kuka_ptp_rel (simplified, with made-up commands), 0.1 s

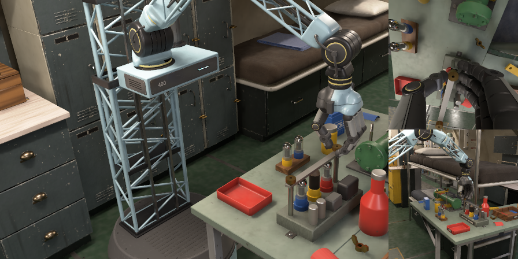R joints 9 48 20 79 -18 56 3, 854 41 168, 0 0 -100, 98 21 1, 22, tips 0 -24 175, 30 18 177, 0 21 179, -30 18 177. Torso joints 575. Camera 1500 -961 826, -70 55 -45, 65 76 -9

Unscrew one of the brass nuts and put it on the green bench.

PTP_REL {A1 1.24, A2 0.46, A3 2.16, A4 -0.11, A5 -1.90, A6 0.50, A7 -9.03}
GRIP(6.8)
SET_thumb({thumb_x 0.0, thumb_y 1.1, thumb_z 0.4})
